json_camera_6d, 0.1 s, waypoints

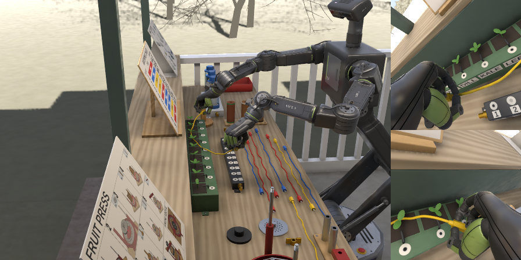R 35 -74 2031, -10 95 29, -73 -27 63, 3, tips 18 34 106, 20 58 107, 7 45 62, -10 42 56, -22 42 50. L 153 81 1611, 1 96 29, 97 -8 24, 0, tips 18 -39 107, 20 -52 108, 6 -45 63, -10 -43 55, -22 -42 51. Base. Camera 886, -2 -92 -40
{"right": {"position": [0.035, -0.074, 2.031], "rotation": [-0.681, 0.145, -0.717, -0.725, -0.267, 0.635], "gripper": 0.003, "thumb": [0.018, 0.034, 0.106], "index": [0.020, 0.058, 0.107], "middle": [0.007, 0.045, 0.062], "ring": [-0.010, 0.042, 0.056], "little": [-0.022, 0.042, 0.050]}, "left": {"position": [0.153, 0.081, 1.611], "rotation": [-0.248, -0.275, 0.929, 0.969, -0.079, 0.235], "gripper": 0.000, "thumb": [0.018, -0.039, 0.107], "index": [0.020, -0.052, 0.108], "middle": [0.006, -0.045, 0.063], "ring": [-0.010, -0.043, 0.055], "little": [-0.022, -0.042, 0.051]}, "base": [0.000, 0.000, 0.000]}

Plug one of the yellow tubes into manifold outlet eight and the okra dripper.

{"right": {"position": [0.035, -0.109, 2.010], "rotation": [-0.674, 0.154, -0.722, -0.733, -0.260, 0.628], "gripper": 0.000, "thumb": [0.019, 0.043, 0.101], "index": [0.021, 0.049, 0.103], "middle": [0.007, 0.045, 0.061], "ring": [-0.011, 0.043, 0.055], "little": [-0.022, 0.041, 0.051]}, "left": {"position": [0.141, 0.050, 1.600], "rotation": [-0.248, -0.276, 0.929, 0.969, -0.078, 0.235], "gripper": 0.000, "thumb": [0.019, -0.051, 0.100], "index": [0.022, -0.041, 0.102], "middle": [0.006, -0.046, 0.061], "ring": [-0.011, -0.043, 0.055], "little": [-0.021, -0.043, 0.050]}, "base": [0.000, 0.000, 0.000]}
